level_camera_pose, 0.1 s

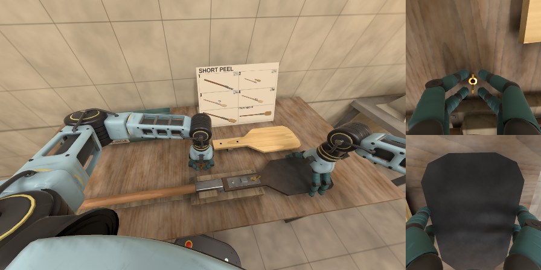R 389 497 235, 0 100 0, 14 0 -99, 112, tips 18 -77 124, 19 76 125, -19 76 125, -19 -77 124. L -7 515 284, 0 100 0, 100 0 3, 16, tips 18 16 131, 19 -16 131, -19 -16 131, -19 16 131. Base. Head 17 49. Camera 1358, 0 75 66, 100 0 0
R597624309500600500514500401112t500500500i500500500m500500500r500500500 L498629321500600500600500503016t500500500i500500500m500500500r500500500 B500500500 E500500

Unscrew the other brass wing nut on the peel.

R597625309500600500514500401112t500512505i500475509m500474509r500530510 L501620320500600500600500491016m500499500r500501500
